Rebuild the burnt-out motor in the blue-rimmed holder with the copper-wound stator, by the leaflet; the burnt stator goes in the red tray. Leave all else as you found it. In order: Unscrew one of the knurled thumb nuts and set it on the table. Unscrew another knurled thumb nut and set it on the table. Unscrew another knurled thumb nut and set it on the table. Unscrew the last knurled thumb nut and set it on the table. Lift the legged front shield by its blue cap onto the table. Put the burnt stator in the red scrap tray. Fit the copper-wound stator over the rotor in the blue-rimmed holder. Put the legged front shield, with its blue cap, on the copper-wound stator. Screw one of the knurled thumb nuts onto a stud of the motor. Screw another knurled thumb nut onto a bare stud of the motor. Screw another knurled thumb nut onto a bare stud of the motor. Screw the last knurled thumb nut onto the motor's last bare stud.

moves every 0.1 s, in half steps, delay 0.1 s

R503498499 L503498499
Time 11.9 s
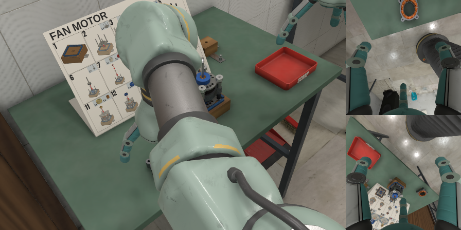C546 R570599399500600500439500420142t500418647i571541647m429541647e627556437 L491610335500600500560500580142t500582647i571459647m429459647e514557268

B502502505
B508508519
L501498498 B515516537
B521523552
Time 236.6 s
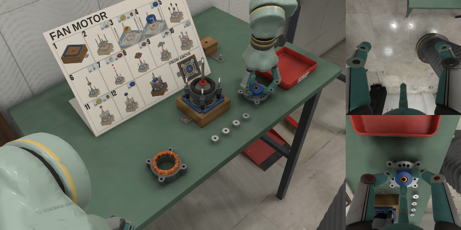C546 R548659430500600500517500401039t500473646i524515646m477514646e614583450 L467610286500600500536500593142t500582647i571459647m429459647e508557228

Ri502502500
Ri502502500m498501500
Rm498501500
Ri502501500
R503494499
R503478499e498484499
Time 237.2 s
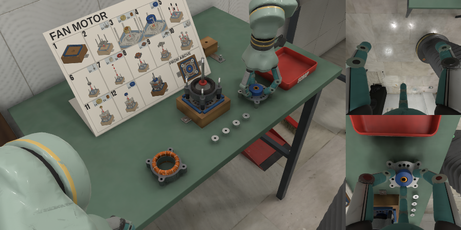C546 R548659430500600500517500401044t500471646i527517646m474515646e614583450 L467610286500600500536500593142t500582647i571459647m429459647e508557228

R501456498t500496500i504502500m496502500
R492422497t500487500i511505500m489506500
R483396494t500484500i512506500m487507500
R464380489
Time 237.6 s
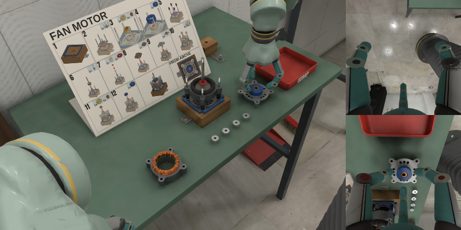C546 R547649430500600500517500401065t500460646i535521646m466520646e614578449 L467610286500600500536500593142t500582647i571459647m429459647e508557228

R447376483
R430378480500500500500
R418382477
R410388474
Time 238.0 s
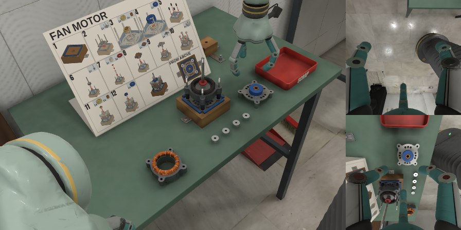C546 R539632428500600500517500401075t500454646i539523646m461522646e609571447 L467610286500600500536500593142t500582647i571459647m429459647e508557228

R404396472
R396404470
R393414471
R401438473
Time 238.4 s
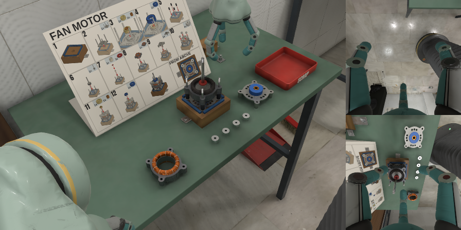C546 R523616424500600500517500401075t500454646i539523646m461522646e594561441 L467610286500600500536500593142t500582647i571459647m429459647e508557228

R418466477
R446510485
R472548492
R489578498
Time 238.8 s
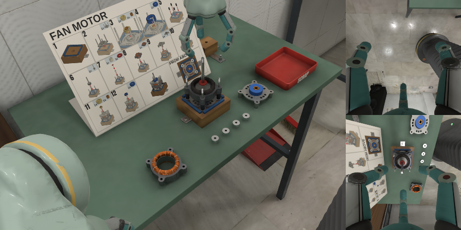C546 R510614420501600500517500401075t500454646i539523646m461522646e580558432 L467610285500600500536500593142t500582647i571459647m429459647e508557228

R500594500
R502584501
R503566499
R503538499
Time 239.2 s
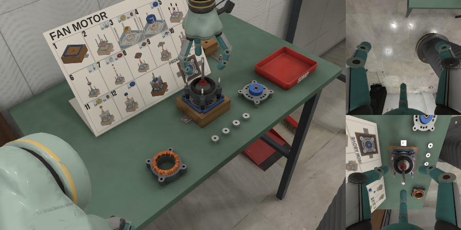C546 R509626420500600500517500401075t500454646i539523646m461522646e579565433 L467610286500600500536500593142t500582647i571459647m429459647e508557228

hold
hold
hold
hold
R501518498499500502500
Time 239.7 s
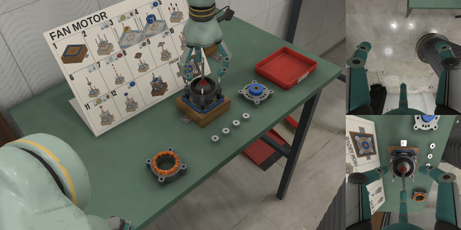C546 R510630420500600500517500401075t500454646i539523646m461522646e579568434 L467610286500600500536500593142t500582647i571459647m429459647e508557228

R501540498
R503558499
R503562499
R503554499
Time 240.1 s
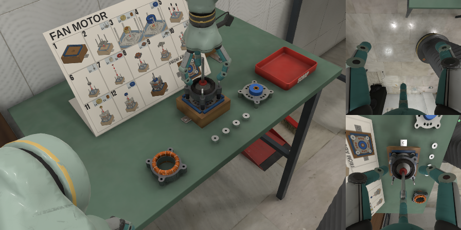C546 R509635420500600500517500401075t500454646i539523646m461522646e579571435 L467610286500600500536500593142t500582647i571459647m429459647e508557228

R503542499
R503524499
hold
hold
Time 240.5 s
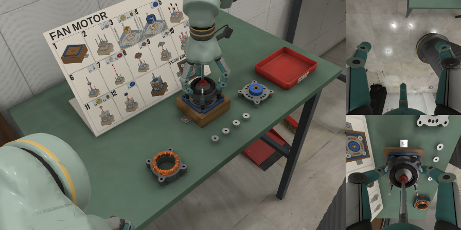C546 R509643420500600500517500401075t500454646i539523646m461522646e579576435 L467610286500600500536500593142t500582647i571459647m429459647e508557228

Rt500504500i497498500m503498500
Rt500505500i496497500m504498500
Rt500505500
Rt500505500i496497500m504498500
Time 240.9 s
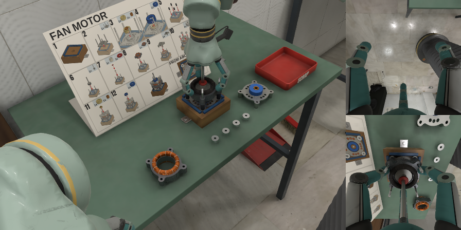C546 R509643420499600500517500401068t500458646i537521646m463521646e579576435 L467610286500600500536500593142t500582647i571459647m429459647e508557228

Rt500505500i496498500m504498500
Rt500499500i496497500
Rt500504499i496497499m504498499
Rt500513497i485491496m515491496
Rt500522494i475486491m525486491
Rt500523493i472484489m527484489
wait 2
R503490499
R503478499
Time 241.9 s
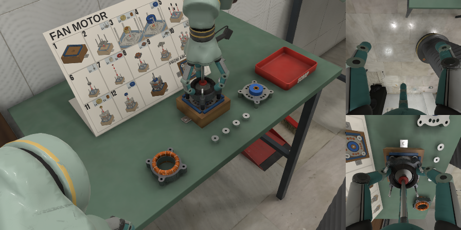C546 R509643420500600500517500401061t500462646i534520646m467519646e579576435 L467610286500600500536500593142t500582647i571459647m429459647e508557228

R503466499
R501454498
R502450497
R504444498
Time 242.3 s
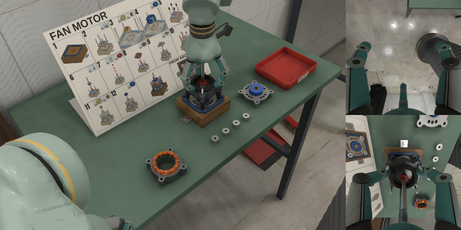C546 R509640420500600500517500401061t500462646i534520646m467518646e579574435 L467610286500600500536500593142t500582647i571459647m429459647e508557228

R504434498i474483489m527486489
R503422499
R501414498
R501408498
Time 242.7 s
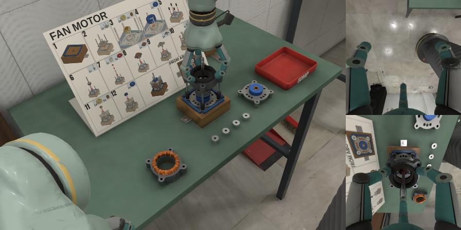C546 R509631420499600500517500401061t500462646i534520646m468519646e580569435 L467610286500600500536500593142t500582647i571459647m429459647e508557228

R502404497
R504406498
R504418498
R504436498
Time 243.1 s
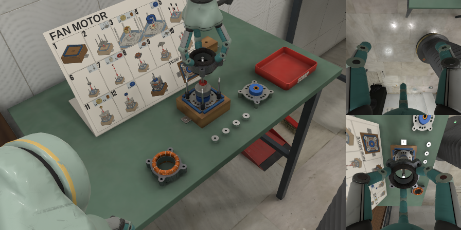C546 R509616420499600500517500401061t500462646i534520646m468519646e580559432 L467610286500600500536500593142t500582647i571459647m429459647e508557228

R504458498
hold
hold
R503492499
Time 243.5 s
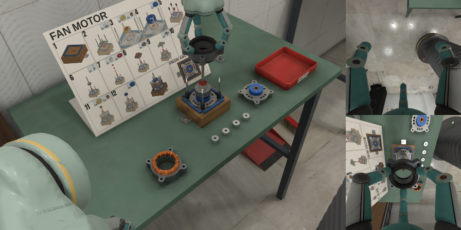C546 R509610420499600500517500401061t500462646i534520646m468519646e580557431 L467610286500600500536500593142t500582647i571459647m429459647e508557228

hold
hold
R514478504
R529466514
R563468531
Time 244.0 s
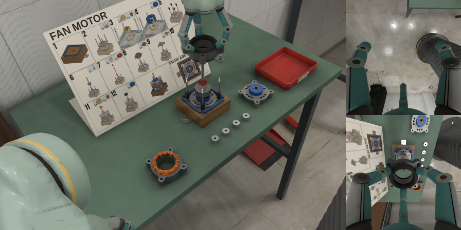C546 R510609421499600500517500401061t500462646i534520646m468519646e580556431 L467610286500600500536500593142t500582647i571459647m429459647e508557228

R593484547
R617506562
R625522567
R628534567
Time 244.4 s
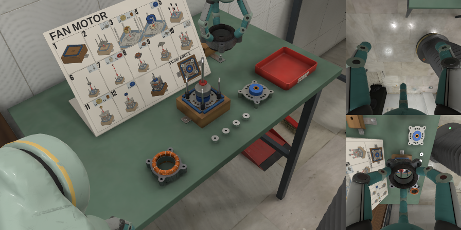C546 R524607428499600500517500401061t500462646i534520646m468519646e592555438 L467610286500600500536500593142t500582647i571459647m429459647e508557228

R627542566e618534546
R626550563e618540539
R624554562e616542530
R623560561
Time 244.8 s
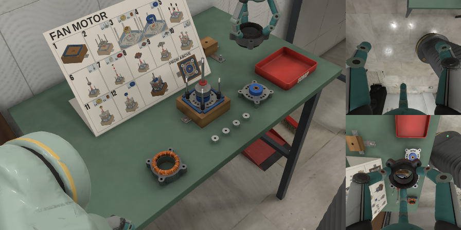C546 R544615439499600500517500401061t500462646i534520646m468519646e612561446 L467610286500600500536500593142t500582647i571459647m429459647e508557228

R620562561
R616568559
R613574557
R603582551
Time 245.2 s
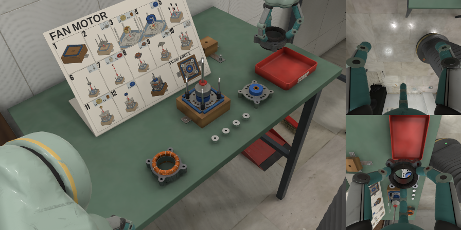C546 R565628451499600500517500401061t500462646i534520646m468519646e636573450 L467610286500600500536500593142t500582647i571459647m429459647e508557228

R588584544501500498500
R563572531
R539554517
R520530506
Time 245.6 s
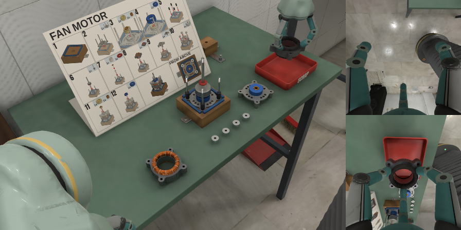C546 R576641457500600500517500401061t500462646i534520646m468519646e647580449 L467610286500600500536500593142t500582647i571459647m429459647e508557228

hold
hold
hold
hold
hold
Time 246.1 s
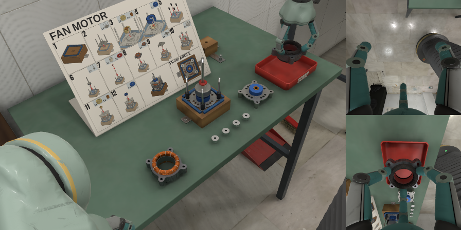C546 R577643458500600500517500401061t500462646i534520646m468519646e648581449 L467610286500600500536500593142t500582647i571459647m429459647e508557228

hold
R500492496
R499492494
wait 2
Ri474482489m525485489
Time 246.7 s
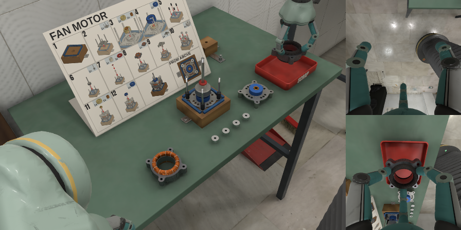C546 R577643457500600500517500401061t500462646i534520646m468519646e648581449 L467610286500600500536500593142t500582647i571459647m429459647e508557228

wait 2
R502510497
R503528495
R503540495
R503542495
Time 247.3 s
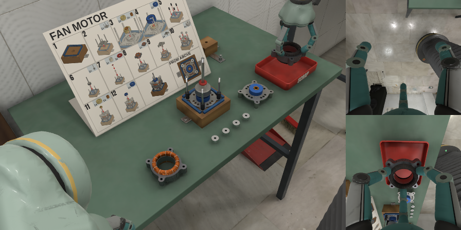C546 R577645457500600500517500401061t500462646i534520646m468519646e647581449 L467610286500600500536500593142t500582647i571459647m429459647e508557228

R502538497
R502532497
R502528497
R502522497
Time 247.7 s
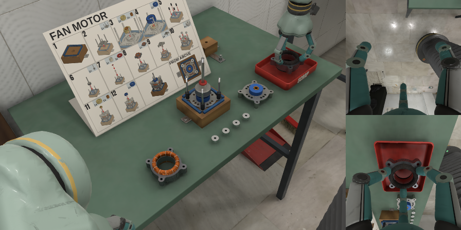C546 R577653457500600500517500401061t500462646i534520646m468519646e647582449 L467610286500600500536500593142t500582647i571459647m429459647e508557228

R502514497
hold
hold
hold
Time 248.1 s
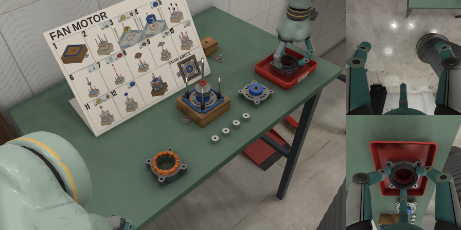C546 R577656457500600500517500401061t500462646i534519646m468519646e647583449 L467610286500600500536500593142t500582647i571459647m429459647e508557228

hold
R501494498
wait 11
R502496497t500518495i478486493m520487493
R502498497t500507498i491494498m508495498
R501500498t500499500i501500500m499500500
Rt500498500i502501500m498501500
Rt500497500i503502500m498502500
Rt500496500i503502500m497502500
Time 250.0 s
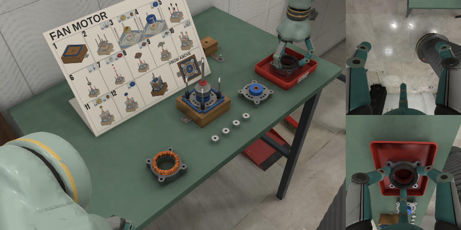C546 R577656457500600500517500401065t500459646i536521646m466520646e646583449 L467610286500600500536500593142t500582647i571459647m429459647e508557228

Rt500495500i504503500m495503500
Ri504503500
R502498497i504502500
hold
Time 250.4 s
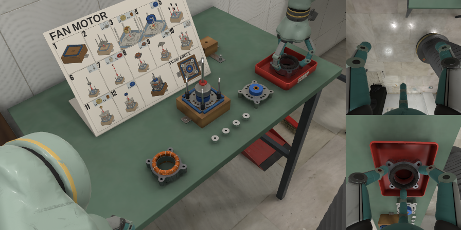C546 R577656457500600500517500401074t500455646i540523646m462522646e646583449 L467610286500600500536500593142t500582647i571459647m429459647e508557228

Ri500500501
Ri498499500
R501494498i498499500
R501478498
R501456498t500499500m498501500
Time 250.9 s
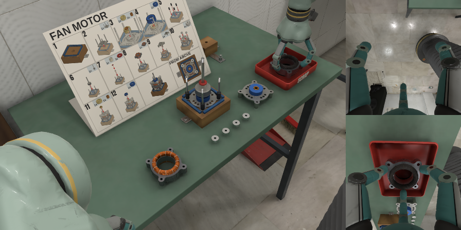C546 R577656457500600500517500401076t500454646i540524646m461523646e646583449 L467610286500600500536500593142t500582647i571459647m429459647e508557228

R497424493
R491396485
R473380469
R454380452500502500500
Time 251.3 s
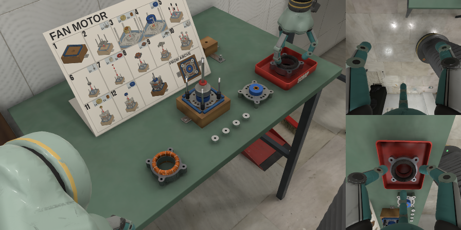C546 R577647456500600500517500401077t500453646i540523646m459523646e647582449 L467610286500600500536500593142t500582647i571459647m429459647e508557228

R435394435
R421410419500504500500
R410432410e396440500
R403448403500504500500e384444496
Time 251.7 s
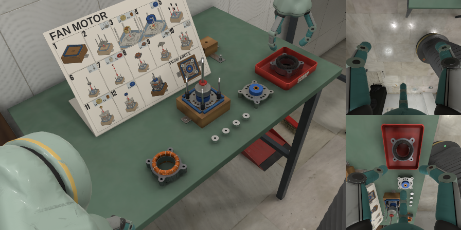C546 R566629446499600500515500401078t500453646i540523646m459524646e635573450 L467610286500600500536500593142t500582647i571459647m429459647e508557228

R400464399500504500500
R400476397500506500500
R398488396
R395494396500504500500
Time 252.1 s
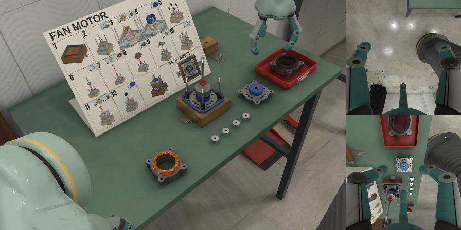C546 R552623433500600501513501401078t500453646i540523646m459524646e621568449 L467610286500600500536500593142t500582647i571459647m429459647e508557228

R395502396497504501500
R395508396499504502500
R397514397499506502500
R397518397
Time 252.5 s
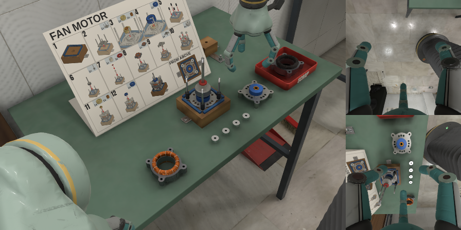C546 R535624417500600500511500401078t500453646i540523646m459524646e600565444 L467610286500600500536500593142t500582647i571459647m429459647e508557228

R399522398499506502500
R399528398
R400532399499504502500
R399536401499504502500
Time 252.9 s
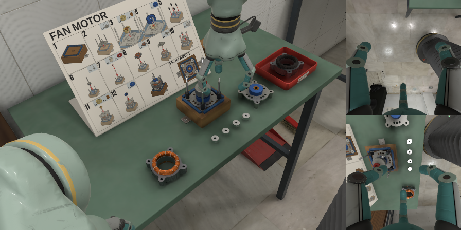C546 R516628398500600500508500400078t500453646i540523646m459524646e575567431 L467610286500600500536500593142t500582647i571459647m429459647e508557228

R401542402
R403548403500504500500
R406554405501504503500
R408560409501506503500
